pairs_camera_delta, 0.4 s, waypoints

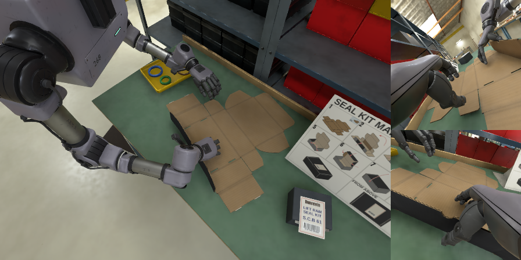R 22 75 910, -15 24 96, 87 -43 24, 95, tips 15 -6 124, 26 104 125, 5 104 125, -16 103 122, -39 101 104. L 57 -156 991, 40 81 44, -46 -23 85, 50, tips 15 -15 124, 23 -79 125, 5 -79 125, -14 -80 122, -35 -80 110. Base. Camera 841, -6 -52 -85

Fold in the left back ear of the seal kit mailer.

R: position x=-9 y=+5 z=+8 rotation rx=-0.5 ry=-2.6 rz=+1.7 grip=-1 thumb thumb_x=+1 thumb_y=+0 thumb_z=+0 index index_x=+0 index_y=-1 index_z=+0 middle middle_x=+0 middle_y=+0 middle_z=+0 ring ring_x=+2 ring_y=-19 ring_z=+3 little little_x=+0 little_y=+0 little_z=+1 | L: position x=-7 y=+0 z=+24 rotation rx=-2.7 ry=+2.0 rz=-2.0 grip=-1 index index_x=+0 index_y=+0 index_z=+0 middle middle_x=+0 middle_y=-1 middle_z=+0 ring ring_x=+0 ring_y=+0 ring_z=+0 little little_x=+0 little_y=+0 little_z=+0 | base forward=+0 left=+0 turn_left=+0.0
